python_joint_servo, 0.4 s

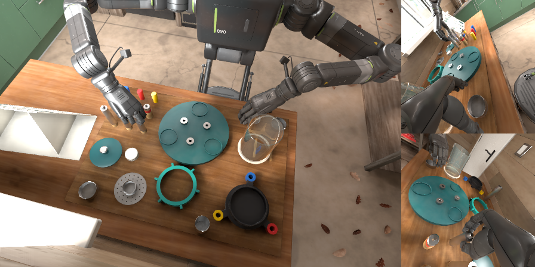R joints 117 65 -109 101 116 -55 -33, 495 -262 115, 0 0 -100, 49 87 0, 18, tips 15 28 124, 24 61 126, 7 61 125, -10 40 65, -21 39 59. L joints 80 67 -74 134 85 -57 -1, 356 146 63, 0 0 -100, -39 92 0, 96, tips 15 12 123, 21 -106 124, 4 -106 125, -13 -107 122, -28 -104 102. Torso joints 205. Base. Camera 828 25 755, -44 -8 -89, -21 98 1
right.servo_j([2.035, 1.141, -1.894, 1.761, 2.033, -0.962, -0.572])
right.gripper.move(0.018)
right.move_thumb(0.015, 0.028, 0.124)
right.move_index(0.024, 0.061, 0.126)
right.move_middle(0.007, 0.061, 0.125)
right.move_ring(-0.010, 0.040, 0.065)
right.move_little(-0.021, 0.039, 0.059)
left.servo_j([1.392, 1.164, -1.297, 2.345, 1.480, -1.001, -0.009])
left.gripper.move(0.096)
left.move_thumb(0.015, 0.012, 0.123)
left.move_index(0.021, -0.106, 0.124)
left.move_middle(0.004, -0.106, 0.125)
left.move_ring(-0.013, -0.107, 0.122)
left.move_little(-0.028, -0.104, 0.102)
torso.move(0.205)
base.move(0.000, 0.000, 0.000)

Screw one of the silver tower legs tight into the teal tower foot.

right.servo_j([2.058, 1.100, -1.825, 1.710, 2.124, -1.088, -0.679])
right.gripper.move(0.002)
right.move_thumb(0.016, 0.044, 0.120)
right.move_index(0.023, 0.053, 0.123)
right.move_middle(0.006, 0.054, 0.122)
right.move_ring(-0.010, 0.040, 0.061)
right.move_little(-0.020, 0.040, 0.054)
left.servo_j([1.392, 1.165, -1.297, 2.345, 1.480, -1.001, -0.009])
